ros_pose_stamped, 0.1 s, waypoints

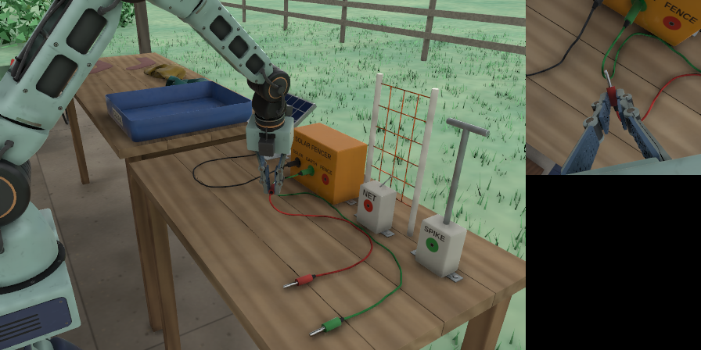R 576 111 939, 17 21 -96, 74 -67 -2, 13. Base. Camera 90 -678 1415, 45 78 -44, 86 -50 0
pose: {position: {x: 0.5763, y: 0.1113, z: 0.9394}, orientation: {x: -0.907, y: -0.399, z: -0.120, w: 0.062}}
gripper: {position: 0.0135}
base: {forward: 0.0000, left: 0.0000, turn_left: 0.000}

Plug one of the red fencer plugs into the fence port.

pose: {position: {x: 0.5885, y: 0.1087, z: 0.9400}, orientation: {x: -0.951, y: -0.278, z: -0.127, w: 0.042}}
gripper: {position: 0.0000}
base: {forward: 0.0004, left: 0.0001, turn_left: 0.000}
